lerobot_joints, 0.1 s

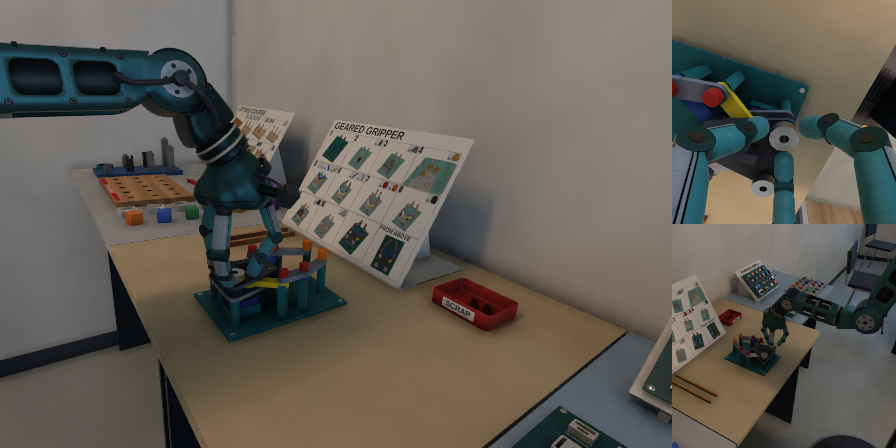R joints -6 8 85 -10 -55 -164, 491 25 88, -1 0 -100, -99 12 1, 32, tips 0 -24 152, 21 12 152, -21 12 152. Torso joints 838. Base. Camera 333 -452 318, 53 79 -31, 84 -53 7
{"j1.pos": -5.7, "j2.pos": 8.0, "j3.pos": 85.5, "j4.pos": -10.0, "j5.pos": -55.2, "j6.pos": -164.5, "grip.pos": 21, "thumb_x.pos": 0.0, "thumb_y.pos": -23.8, "thumb_z.pos": 152.4, "index_x.pos": 20.7, "index_y.pos": 11.9, "index_z.pos": 152.2, "middle_x.pos": -21.2, "middle_y.pos": 12.2, "middle_z.pos": 152.5, "t1.pos": 837.6, "forward.pos": 0.0, "left.pos": 0.0, "turn_left.pos": 0.0}

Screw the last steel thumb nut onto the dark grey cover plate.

{"j1.pos": -5.1, "j2.pos": 7.6, "j3.pos": 85.5, "j4.pos": -7.8, "j5.pos": -54.2, "j6.pos": -167.7, "grip.pos": 21, "thumb_x.pos": 0.0, "thumb_y.pos": -24.1, "thumb_z.pos": 152.5, "index_x.pos": 20.6, "index_y.pos": 12.3, "index_z.pos": 152.2, "middle_x.pos": -21.1, "middle_y.pos": 12.6, "middle_z.pos": 152.4, "t1.pos": 837.6, "forward.pos": 0.0, "left.pos": 0.0, "turn_left.pos": 0.0}
